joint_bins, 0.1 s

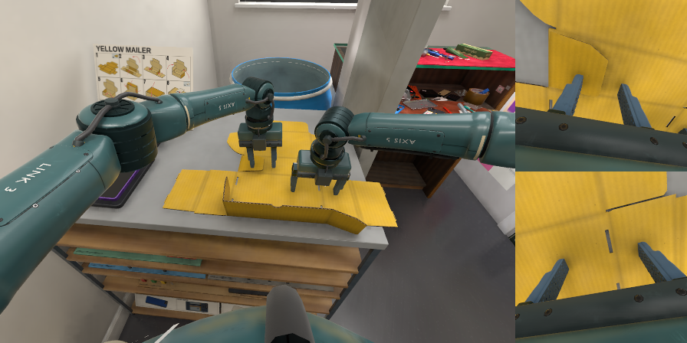R joints 93 26 -106 88 -96 70 -115, 526 -99 866, 17 0 -99, 0 -100 0, 100. L joints 86 3 -97 41 -83 80 -142, 605 42 873, 0 -8 -100, 1 -100 8, 51. Torso joints 366. Base. Head 6 43. Camera 110 8 1299, 73 7 -68, 10 -100 0

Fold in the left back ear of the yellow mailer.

128 128 128 128 128 128 128 232 129 131 128 133 128 128 130 150 128 128 128 128 128 128
